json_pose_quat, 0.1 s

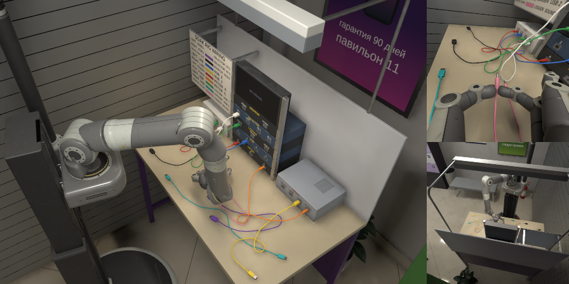R 517 101 71, 11 86 -50, 99 -7 10, 2, tips 0 -15 158, 30 102 174, 0 10 160, -30 100 174. Camera 146 -994 1338, 25 68 -69, 94 -35 0
{"arm": {"position": [0.517, 0.101, 0.071], "rotation": [0.308, -0.616, -0.608, -0.394], "gripper": 0.002, "thumb": [0.000, -0.015, 0.158], "index": [0.030, 0.102, 0.174], "middle": [0.000, 0.010, 0.160], "ring": [-0.030, 0.100, 0.174]}}

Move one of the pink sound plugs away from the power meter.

{"arm": {"position": [0.496, 0.091, 0.084], "rotation": [0.362, -0.566, -0.629, -0.390], "gripper": 0.000, "thumb": [0.000, -0.008, 0.154], "index": [0.030, 0.108, 0.170], "middle": [0.000, -0.002, 0.153], "ring": [-0.030, 0.096, 0.176]}}
